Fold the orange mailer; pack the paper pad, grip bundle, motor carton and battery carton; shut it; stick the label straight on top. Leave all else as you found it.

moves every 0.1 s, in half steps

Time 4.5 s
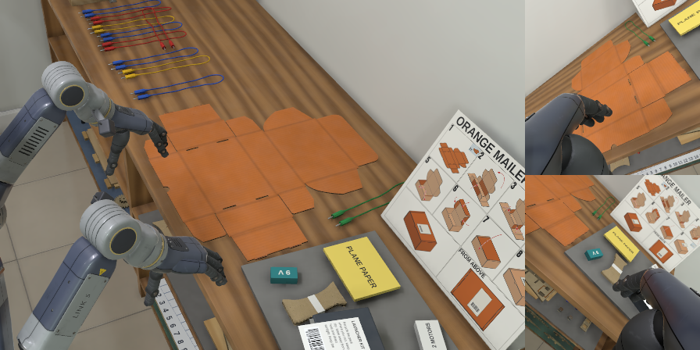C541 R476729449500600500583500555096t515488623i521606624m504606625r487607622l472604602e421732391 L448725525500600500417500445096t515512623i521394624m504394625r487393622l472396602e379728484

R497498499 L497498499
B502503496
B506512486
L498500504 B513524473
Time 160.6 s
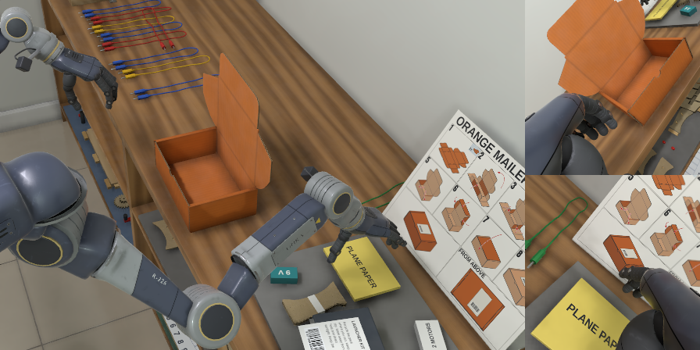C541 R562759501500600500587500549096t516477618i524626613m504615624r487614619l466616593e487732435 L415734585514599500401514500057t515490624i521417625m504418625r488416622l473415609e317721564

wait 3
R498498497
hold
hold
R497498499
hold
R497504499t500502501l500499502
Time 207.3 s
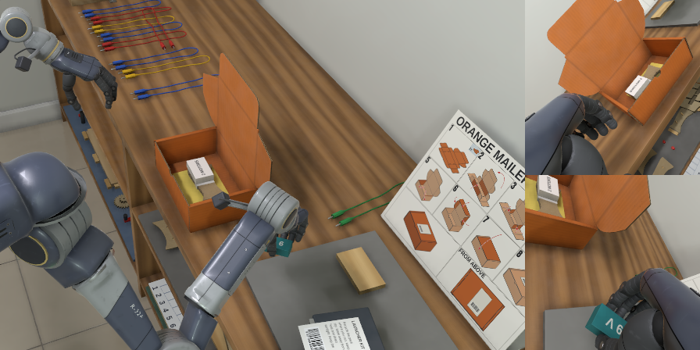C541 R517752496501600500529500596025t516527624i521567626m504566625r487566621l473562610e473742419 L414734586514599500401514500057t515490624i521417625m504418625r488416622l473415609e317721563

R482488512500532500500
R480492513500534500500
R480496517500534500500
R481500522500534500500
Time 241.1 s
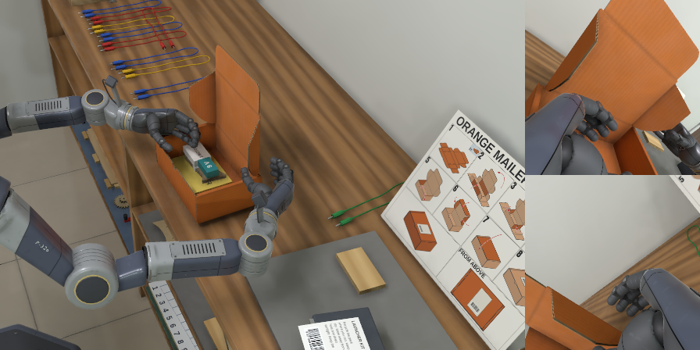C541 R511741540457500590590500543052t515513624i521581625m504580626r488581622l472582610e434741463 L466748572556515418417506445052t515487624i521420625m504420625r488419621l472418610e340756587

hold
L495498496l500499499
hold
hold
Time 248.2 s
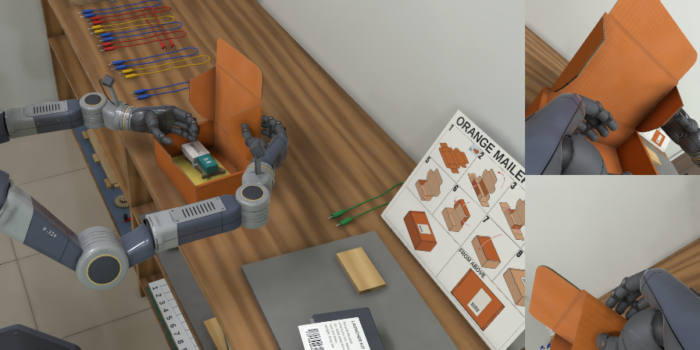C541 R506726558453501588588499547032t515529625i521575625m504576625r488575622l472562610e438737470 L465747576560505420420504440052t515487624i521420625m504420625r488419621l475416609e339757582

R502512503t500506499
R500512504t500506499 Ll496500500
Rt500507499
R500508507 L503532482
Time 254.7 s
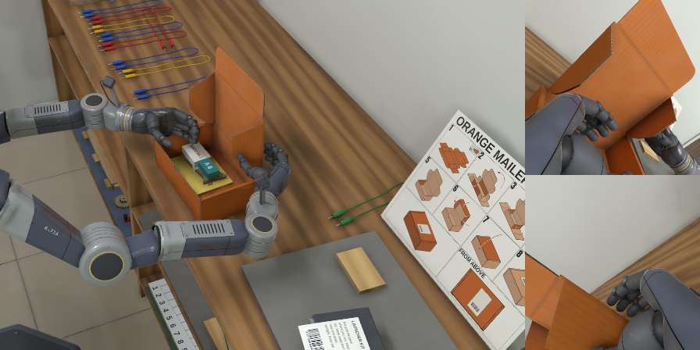C541 R508742554450500587587500550051t515514625i521580625m504580625r487581622l473583609e439735471 L465747574559506419419505441052t515487624i521420625m504420625r488419621l475417609e340757582

R496502519500500500500
hold
Rt500499500
hold
Ll498500501
R500504504t501501501i500498500m500498500r500498500l500498500
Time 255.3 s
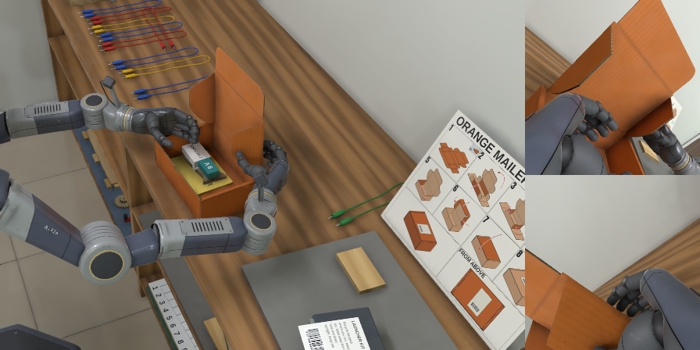C541 R507742555450500587587500550052t515513624i521580625m504580625r487581622l473582609e438735472 L465747574559506419419505441052t515487624i521420625m504420625r488419621l475416609e340757582

R495504508t500505501i500495500m500495500r500495500l500494500
R490502511
R491502515t500505500i500495500m500495500r500495500l500494500 Ll497500500
R494504520t500504500i500495500m500495500r500495500l500494500
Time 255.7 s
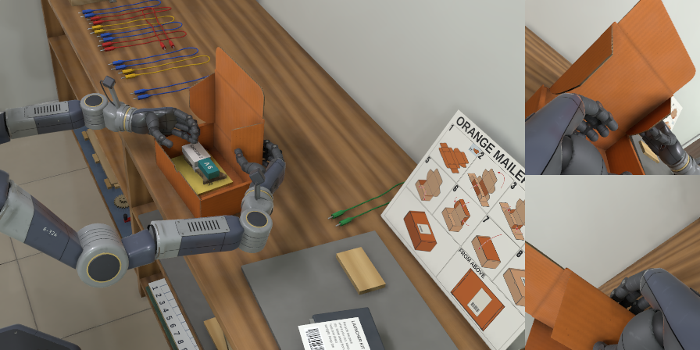C541 R505742557450500587587500550041t515519625i521574625m504575625r487575622l473576609e437737472 L465747574559506419419504441052t515487624i521420625m504420625r488419621l475416609e340757582

R498504523t500499500i500495500m500495500r500495500
R499502520500502500500i500495500m500495500r500495500l500495500
R500504519i500495500m500495500r500495500l500495500
R501504516i500498500m500495500r500495500l500495500 Ll496501500
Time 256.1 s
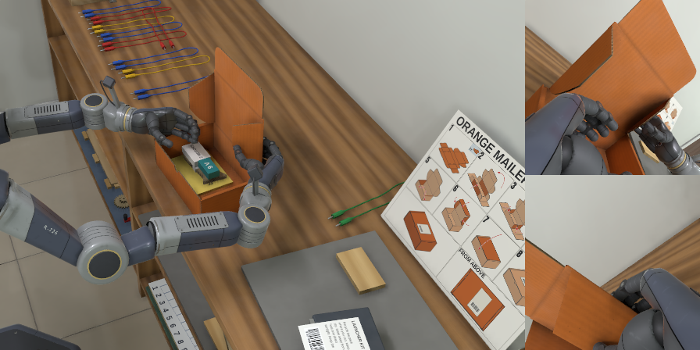C541 R505742561451500587587499549036t515517625i521569625m504569625r487569622l473569609e437737474 L465747574559506420419504441052t515487624i521420625m504420625r488419621l475415609e340757582

R501502516500502500500i500501500m500495500r500495500l500495500
R503502515498504501500t500502500i500499500m500499500r500494500
R503504515498504501500t501508499i499496499r500496500
R501504513t501513498i499493499m500499499
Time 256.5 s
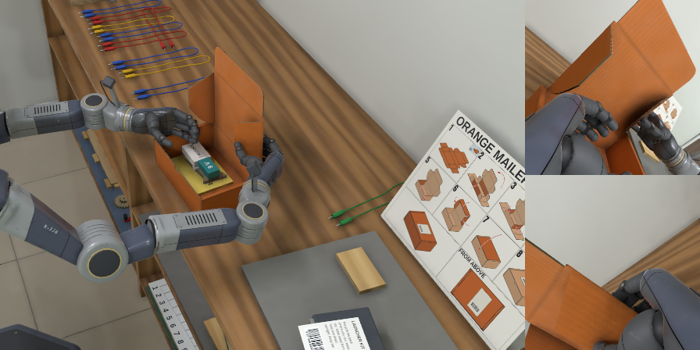C541 R505742563452500588588500548031t515520624i521566625m504567625r487564622l473565609e436737475 L465747574559506419419504441052t515487624i521420625m504420625r488419621l474416609e340757582

R503504512500502500500t501516497i499493498m500497499r501497499
R506502510500504500500 Ll497501500
R505502508t501511498i500493499m500496499r500497499l499496500
R505502508t501507499i500493499m500496499r500497499
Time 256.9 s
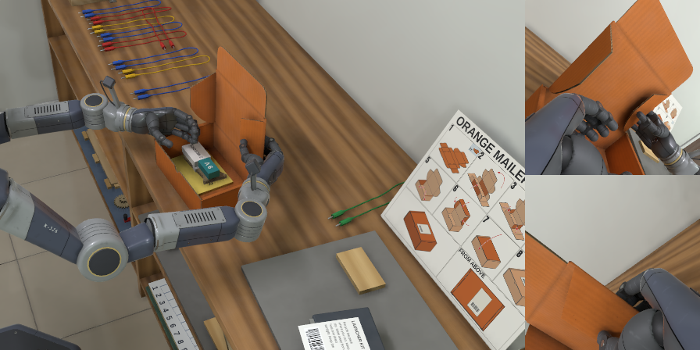C541 R506742564454500589589500546016t516531623i520561624m504563624r488562621l472563609e436737476 L465747574559506419419505441052t515487624i521420625m504420625r488419621l474417609e340757582

Ri500493499l500496500
Rt500506499i500493499m500496500r500499500l500497500 Ll498500500
Rt500506499l500497500
Rt500507498i500495499m500497500l500497500
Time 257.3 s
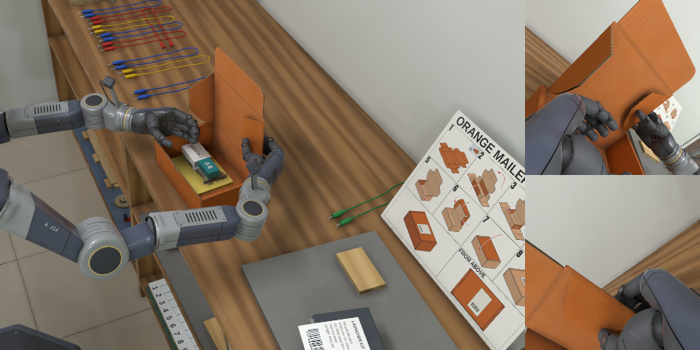C541 R506742565454500589589500546008t515534623i521557624m504558624r488560621l472559609e436737476 L465747574559506419419504441052t515487624i521420625m504420625r488419621l475417609e340757582

Rt500507498i500494499m500497500l500496500
Rm500497500
Rt501506499
R501504502t501508498i500494498m500497499
Rt501509498i500494498
Ri500493498 Ll497500501
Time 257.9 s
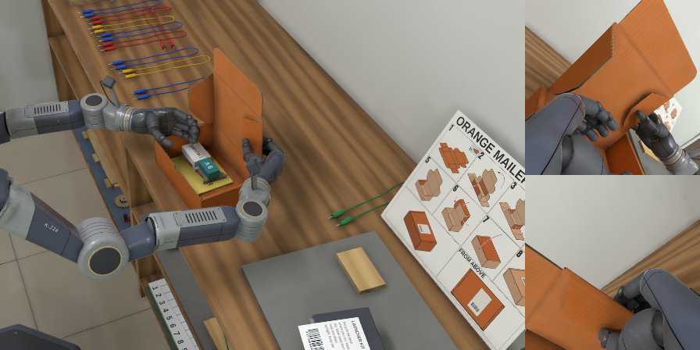C541 R506742564454500589589500546005t515535623i521555625m504556624r488560621l472557609e436737476 L465747574559505419419504441052t515487624i521420625m504420625r488419621l475416609e340757582

Rm500497500 Ll497499501
Rt501509497m500496499
Rt501510497 Ll497500500
Rt500507498i499495498m500498499
R502502499t500502500i500499500m500500499l500499500
R503502493t500499500i500501500m500502500r500501500l500501500
R501504490500498500500t500498500i500503500m500503500r500503500l500503500 Ll496501500
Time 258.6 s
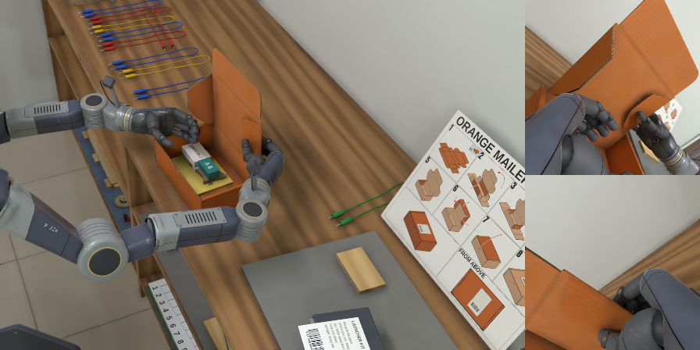C541 R506742564454500589589500546007t515534624i521555625m504557625r488560621l472557610e436737475 L465747574559505419419504441052t515487624i521420625m504420625r488419621l475416609e339757582

R501504487500496500500t500497500i500504500m500504500r500504500
R503502486t500495500i500506500m500507500r500506500l500507500
R503502486t500486500i500517499m500511499r500514500l501519499
R503502486498498501500t501484500i500519499m500514500r500511501l501519498 Ll497500500
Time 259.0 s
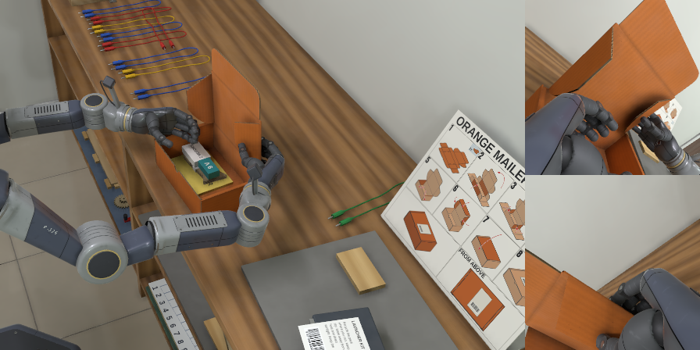C541 R505742560452500588588499548024t515525624i521565625m504565625r488568621l472567610e436738474 L465747574559506419419505441052t515487624i521420625m504420625r488419621l474416609e340757582

R503496486498496501500t501485499i499515499m500511500l501513499
R506490487t500490499i500504500m500505500l500502500
R505482490500498500500i500497501
R503466498500496500500t500498500m500499500
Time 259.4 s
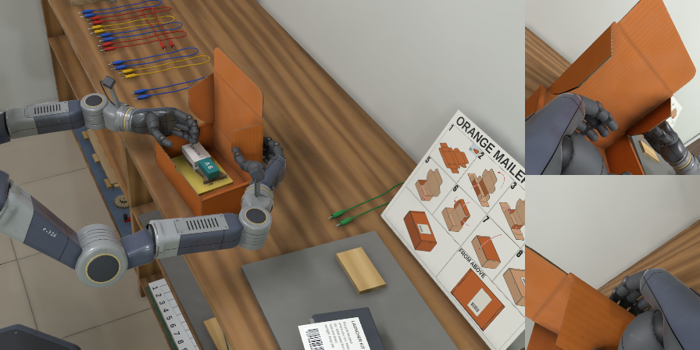C541 R506739557451500587587500549051t515510623i521577625m504575625r488575622l473579609e437737472 L465747574559506419419505441052t515487624i521420625m504420625r488419621l474416609e340757582

R502452503t500501501l500499500e510492486 Ll498501500
R502452503t500505501
R502460503t500507501
R502478503t500507501
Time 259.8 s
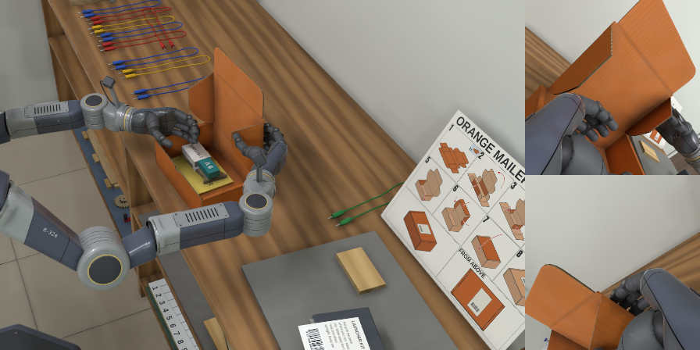C541 R506729557449500586586500551047t514513624i521575626m504575625r488575622l473578609e438736469 L465747574559506419419505441052t515487624i521420625m504420625r488419621l475417609e340757582

Rt501506500 Ll497500501
Ri500497499r500494500l500494500
Rt501509499i500494499m500498500 Ll497500501
Rt500505499i500496499r500497499 Ll497500500
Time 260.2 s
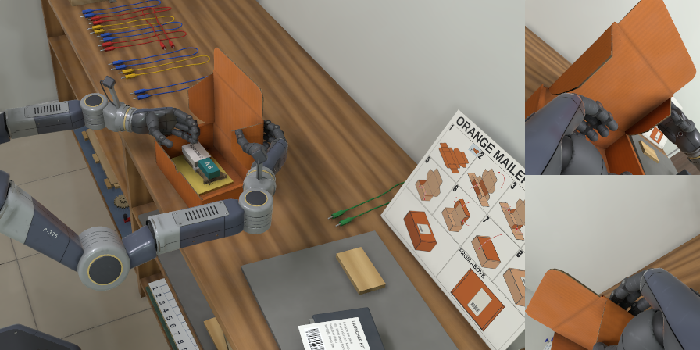C541 R506728557449500586586500551040t515518624i521572625m504574625r487572622l473573609e438736469 L465747574559506419419504441052t515487624i521420625m504420625r488419621l475417609e340757582

Rt500506499i500496500m500497500r500498499l500496500
Rt500505499i500495500m500496500r500498499l500496500
R502504506r500499500
R500504514t501505499l500499500
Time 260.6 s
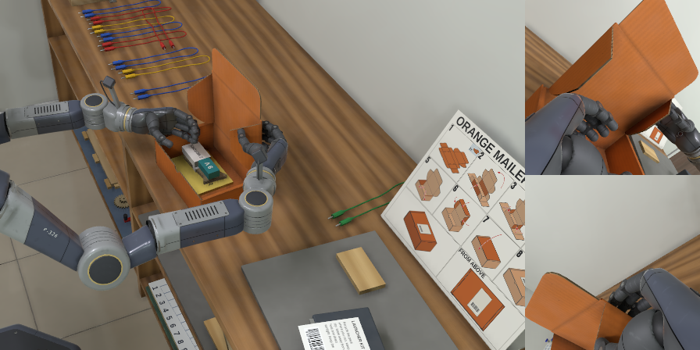C541 R506728557449500586586500551031t515523623i521568625m504570625r487570621l473570609e438736470 L465747574559506419419504441052t515487624i521420625m504420625r488419621l475416609e340757582

R496504524500498500500t501508499i499495499m500497499r500499500
R500504522t501509499i499494499m500497499
R506504513t500506500
R508504509t499505499i500494499m500497500r500499500
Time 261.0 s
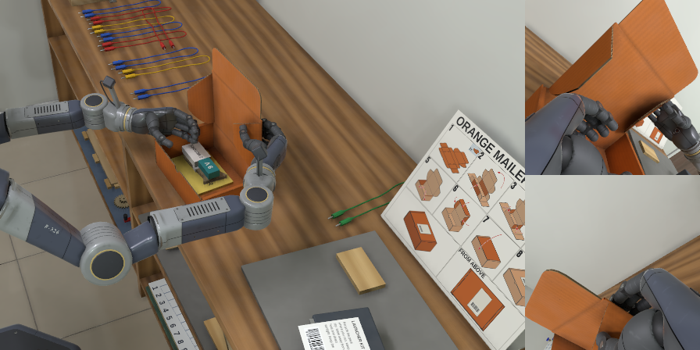C541 R505728560449500586586499551021t516529623i520564624m504567624r487570621l473569609e439735472 L465747574559506419419504441052t515487624i521420625m504420625r488419621l475416609e340757582

R506504510t499506499i500494499m500496500
R506502510t499508498i500494499m500496500r500499500
R508502509t500509498i500494499m500496500r500499500l500499500
R508502509t500510498i500494499m500497500r500499500
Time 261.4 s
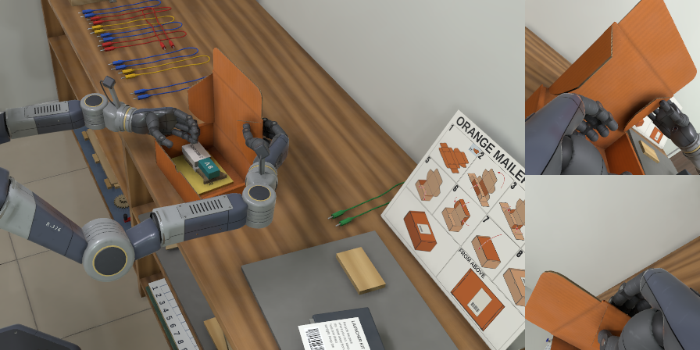C541 R507728561449500586586499551014t515533623i521560624m504563624r487569621l473569609e440733473 L465747574559506419419505441052t515487624i521420625m504420625r488419621l475416609e340757582

R505504508t501510497i500493498m500497499r500498500
R505504508t501510497i500492498m500496499
R506504510t501510497i500492498m500496499r500498500 Ll496500500
Rt500509497i500493498r500498500l500499500
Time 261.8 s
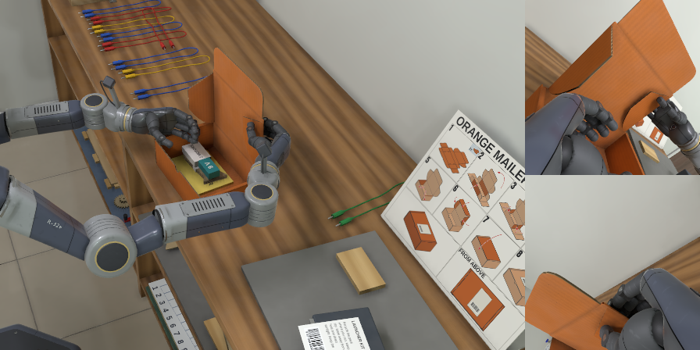C541 R507728562449499586586500551004t516538622i521556624m504558623r488567621l473569609e441732474 L465747574559506419419505441052t515487624i521420625m504420625r488419621l475416609e340757582

Rt500511497i499492498m500497500
Rt500513496i499491497m500497500r500498500
Rt501514495i499490496m500496499r500498500
Rt501516494i500488496m501495499r500498499l500499500 Ll497501500
Rt501517493i500487495m501495498r500497499
Rt501518493m501494498 L500528496t500496500i500504500m500504500r500504500l497504500
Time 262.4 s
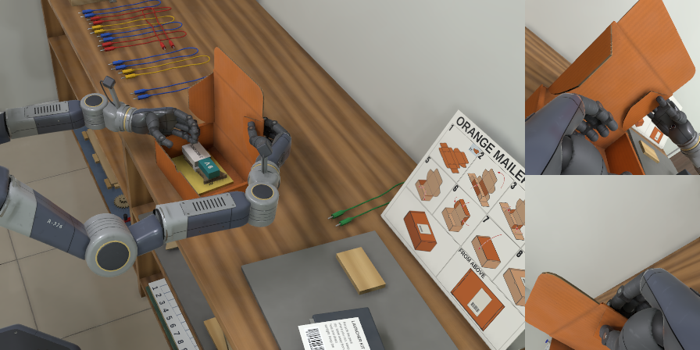C541 R508728562449500586586499551002t516538622i522555624m505556624r488562620l473567609e441732474 L465747574559506419419505441052t515487624i521420625m504420625r488419621l474417609e340757582

R499502503t501520491i498486494m500494497l500499500 L498508494475498497500t500495500i500503500m500502500l498504500
R499500498t501521491 L498484494476496496500t501482497i500509499m500505499r500504500
R498500497t501522490i498485494m500493497r500499500 L497462492482494497500t502470492i500516497m500508498e493502493
R494500494t502523490i500484493l500499500 L496446493490492499500t502473493i500515497m500509498
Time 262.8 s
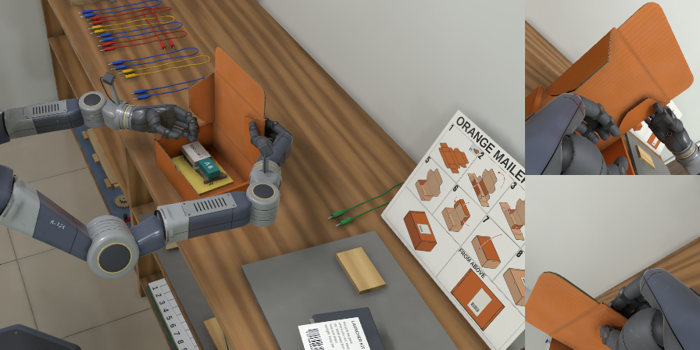C541 R508728562449500586586500551002t515538622i519555624m504556624r488561620l473566609e441733473 L466743574562501422422500438019t516464620i521433624m504427624r488423621l472421609e338757581

R491500494t502524489i500483492m500492496 L494444499504490502500t499512502i500495501m500498501
R494500494t503525488i500482492m500491496r500499500l499499500 L497450502516488506500i500488502
Rt503527488l499499500 L500450504523486509500
Rt504527487i502481491m501490495r500498500l500498500 L503448505526486512500
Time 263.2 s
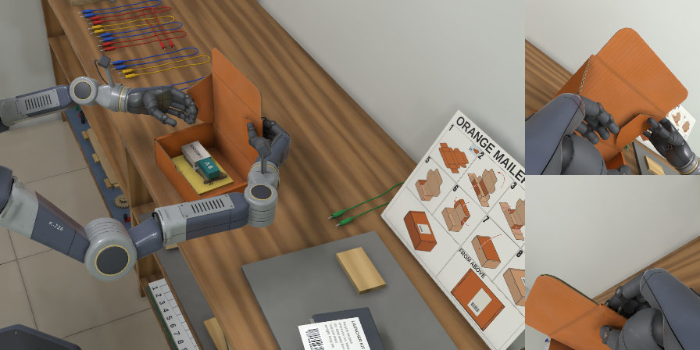C541 R507729561449500586586500551002t516538623i525554625m504555624r488560620l472565609e440734472 L466732575568515428427504432042t515481624i521424625m504424625r488423621l472421609e339755587

Rt503529486i496482492m501490495 L503450508529486512500
Rt502531485m501490495r500498500l500498500 L501452509530484514500
L501452509530484514500
Rt503532483i495481490m501489494r500498500l500498500 L504450509529484512500
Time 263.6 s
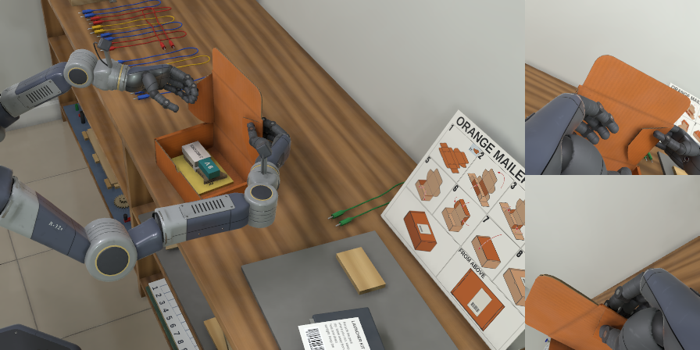C541 R507728561449500586586500551001t516538623i524554625m504555624r488558620l473563609e440734472 L467722577573537443434513426043t515482624i521424625m504424625r488423621l472421609e347753591

L509454503531488511500e555464552
L517460494532492513500
Ri496480490r500498499l500498500 L524464489534494512500
L526464488534496512500
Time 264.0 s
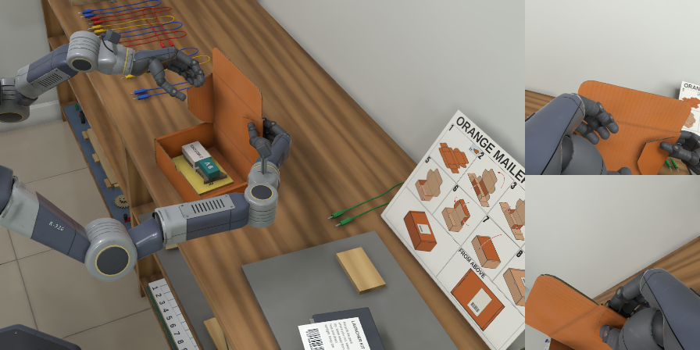C541 R507728561449500586586500551001t515538623i523554625m504555624r487557620l473561609e440734472 L472714577572556459437526426044t515482624i521424625m504424625r488423621l472421609e360745601

L525464487534496512500
Rt504531484m501488494l500498500 L524464485534496512500
L525466487534496512500e567434523
L525466487532496513500e564432518
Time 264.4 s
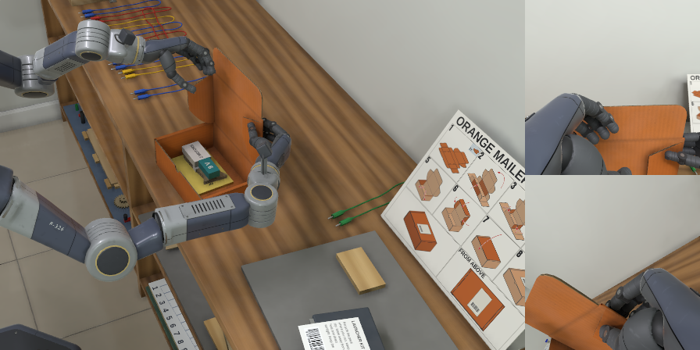C541 R508728561449500586586500551001t516538623i522554625m505555624r487557620l473559609e440734472 L477707575567571477437538433044t515482624i521424625m504424625r488423621l472421609e375732607

Rm500488493l500498500 L525466487532496513500e562434508
L525466484534496512500e560434502
L525466484534496512500
Rl500498499 L525466487534496512500
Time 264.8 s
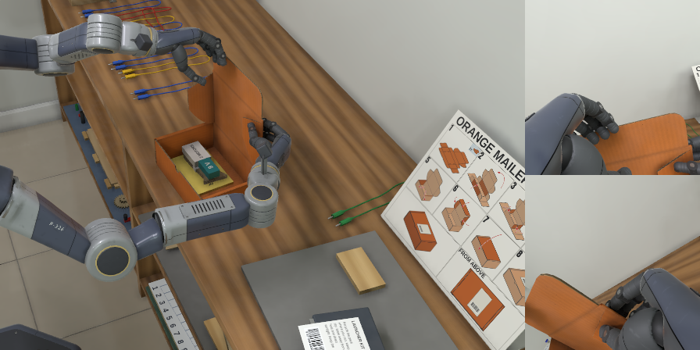C541 R508728561449500586586500551001t516538623i523554625m506555624r487557620l473557609e440734472 L483700573560580498435548441044t515482624i521424625m504424625r488423621l472421609e389717608

L525468487534498512500
L525468487534498512500
L524466485534496512500
L524468485531496511500
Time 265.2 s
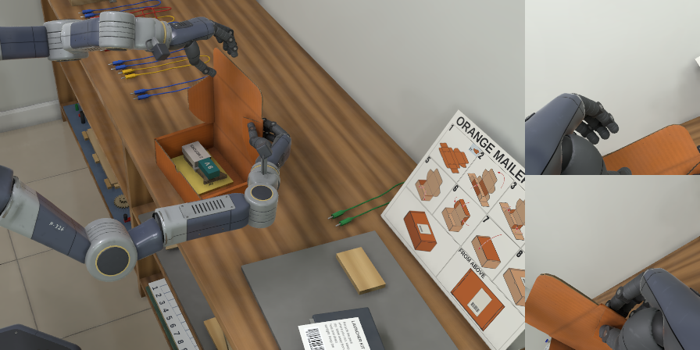C541 R508728561449500586586500551001t516538623i523554625m506555624r487557620l473556608e440734472 L489693571552583520431555453044t515482624i521424625m504424625r488423621l472421609e399704603

L517476489522496508500
hold
Ri497479489m499487492r501499500l501500500 L498498501503500501500
hold
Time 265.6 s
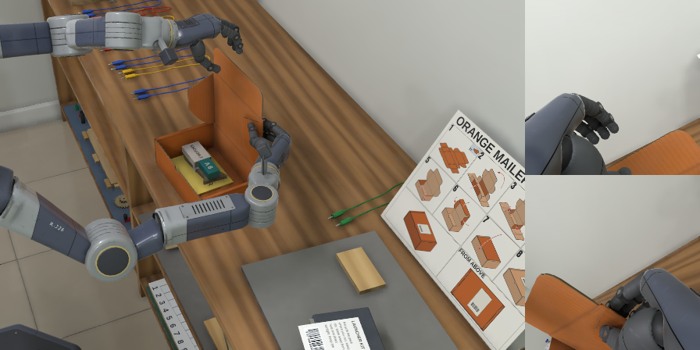C541 R508728561449500586586500551001t516538623i522554625m505555624r488557620l473557608e440734472 L491691570550582527430556456044t515482624i521424625m504424625r488423621l472421609e402699600

hold
hold
L496498500
R492498498 L493496500
R492496498 L491496501e495498508
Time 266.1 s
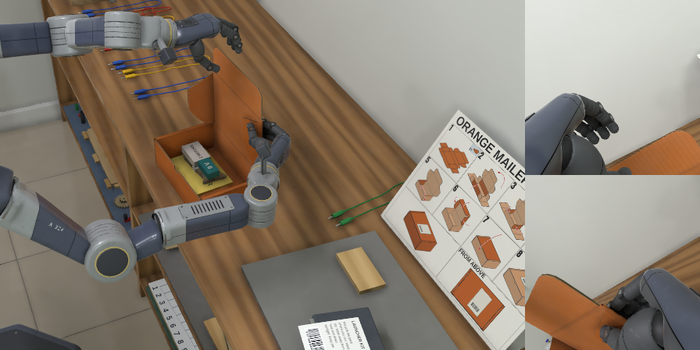C541 R507728561449500586586500551001t515538623i521554625m504555624r488557620l474557608e440734472 L490691570550582527430556456044t515482624i521424625m504424625r488423621l472421609e402699601

Le498498504
hold
hold
R496498498
R493498497
